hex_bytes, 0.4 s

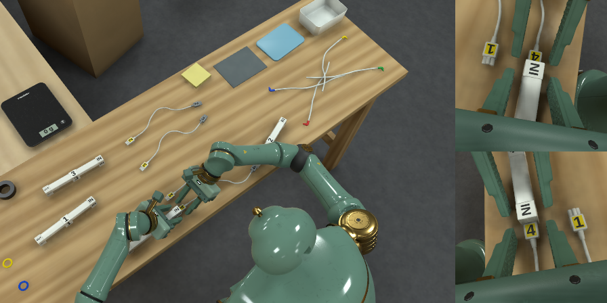R -55 1394 541, -52 72 -45, -66 -1 75, 37. L -89 1392 511, 50 74 45, 67 1 -75, 42. Camera 1414, 5 88 46, 100 -6 0

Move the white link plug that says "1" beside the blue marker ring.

8027EA7C87C6800840A7D8597F679F8008008009F3
